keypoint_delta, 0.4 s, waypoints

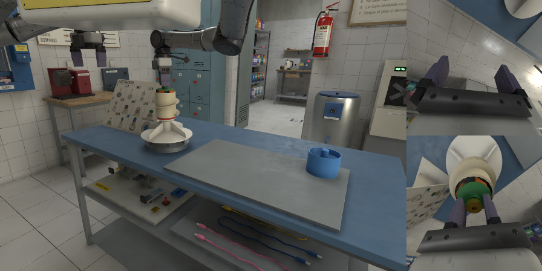R -168 111 1025, 1 100 0, 31 0 -95, 36. L -418 29 887, 0 100 0, 96 0 -29, 94. Base. Camera 404, 0 33 95, 100 -1 0

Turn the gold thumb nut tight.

R500500500466500470534500532 L500500500 B500500500
